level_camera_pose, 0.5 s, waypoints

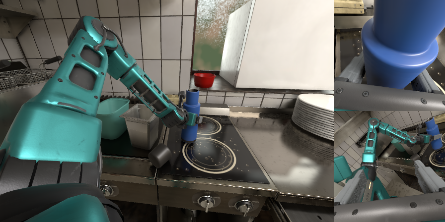R 256 11 -2, -70 19 69, 70 40 60, 94. L 115 302 558, 47 43 78, 86 -1 -51, 78. Camera 427, 0 43 90, 100 0 0
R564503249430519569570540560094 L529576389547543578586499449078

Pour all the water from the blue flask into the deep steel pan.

L521560382557535574581464454060
